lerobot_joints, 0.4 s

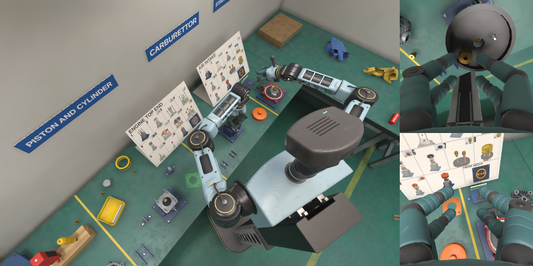R joints 71 78 -79 104 -120 40 -57, 602 -379 252, 74 7 -67, 9 -100 0, 32, tips 19 -24 131, 19 24 131, -19 24 131, -19 -24 131. L joints 74 -7 -78 66 -105 99 -29, 434 -98 191, -12 2 -99, -18 -98 0, 26, tips 19 21 131, 19 -21 131, -19 -22 131, -19 21 131. Torso joints 793. Base. Camera 56 337 1144, 38 -22 -90, -49 -87 0
{"right_j1.pos": 70.9, "right_j2.pos": 78.0, "right_j3.pos": -79.1, "right_j4.pos": 103.8, "right_j5.pos": -120.0, "right_j6.pos": 39.6, "right_j7.pos": -56.7, "right_grip.pos": 28, "right_thumb_x.pos": 18.5, "right_thumb_y.pos": -24.1, "right_thumb_z.pos": 130.8, "right_index_x.pos": 18.6, "right_index_y.pos": 23.8, "right_index_z.pos": 131.3, "right_middle_x.pos": -18.6, "right_middle_y.pos": 23.6, "right_middle_z.pos": 131.0, "right_ring_x.pos": -18.6, "right_ring_y.pos": -24.0, "right_ring_z.pos": 130.9, "left_j1.pos": 73.7, "left_j2.pos": -6.9, "left_j3.pos": -78.0, "left_j4.pos": 66.0, "left_j5.pos": -104.5, "left_j6.pos": 99.0, "left_j7.pos": -29.4, "left_grip.pos": 23, "left_thumb_x.pos": 18.5, "left_thumb_y.pos": 20.9, "left_thumb_z.pos": 130.9, "left_index_x.pos": 18.6, "left_index_y.pos": -20.9, "left_index_z.pos": 131.1, "left_middle_x.pos": -18.6, "left_middle_y.pos": -21.5, "left_middle_z.pos": 131.1, "left_ring_x.pos": -18.6, "left_ring_y.pos": 21.4, "left_ring_z.pos": 131.0, "t1.pos": 793.1, "forward.pos": 0.0, "left.pos": 0.0, "turn_left.pos": 0.0}

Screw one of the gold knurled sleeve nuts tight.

{"right_j1.pos": 70.9, "right_j2.pos": 78.0, "right_j3.pos": -79.0, "right_j4.pos": 103.8, "right_j5.pos": -120.0, "right_j6.pos": 39.6, "right_j7.pos": -56.6, "right_grip.pos": 29, "right_thumb_x.pos": 18.5, "right_thumb_y.pos": -24.5, "right_thumb_z.pos": 130.9, "right_index_x.pos": 18.6, "right_index_y.pos": 24.5, "right_index_z.pos": 131.0, "right_middle_x.pos": -18.6, "right_middle_y.pos": 23.9, "right_middle_z.pos": 131.1, "right_ring_x.pos": -18.6, "right_ring_y.pos": -24.3, "right_ring_z.pos": 131.0, "left_j1.pos": 72.3, "left_j2.pos": -6.7, "left_j3.pos": -75.7, "left_j4.pos": 66.1, "left_j5.pos": -105.7, "left_j6.pos": 97.3, "left_j7.pos": -1.5, "left_grip.pos": 23, "left_thumb_x.pos": 18.9, "left_thumb_y.pos": 21.4, "left_thumb_z.pos": 131.4, "left_index_x.pos": 18.6, "left_index_y.pos": -21.3, "left_index_z.pos": 130.7, "left_middle_x.pos": -18.6, "left_middle_y.pos": -21.4, "left_middle_z.pos": 131.2, "left_ring_x.pos": -18.6, "left_ring_y.pos": 21.2, "left_ring_z.pos": 131.0, "t1.pos": 793.1, "forward.pos": 0.0, "left.pos": 0.0, "turn_left.pos": 0.0}
